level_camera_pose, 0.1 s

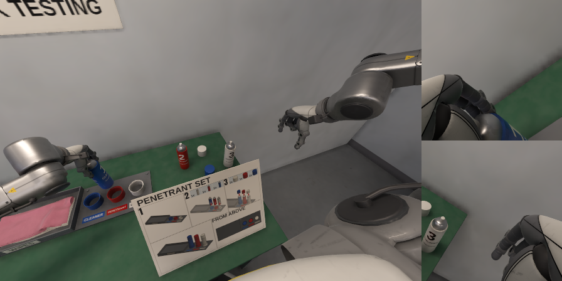R 271 363 393, 0 100 0, -26 0 97, 48, tips 11 7 134, 16 95 136, 7 47 80, -11 43 71. L -458 492 352, 0 100 1, 37 1 -93, 44, tips 13 -19 134, 26 -79 136, 7 -78 136, -11 -72 131. Base. Head -22 44. Camera 685, 0 70 72, 100 0 0
R568591348500600500474500597048t500500500i500500500m500500500r500500500 L385623338500600501537501407044t500500500i500500500m500500500r500500500 B500500500 E500500

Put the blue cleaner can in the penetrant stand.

Rt500501500 L381623333500600500537500407029t503467491i497521495m500512496
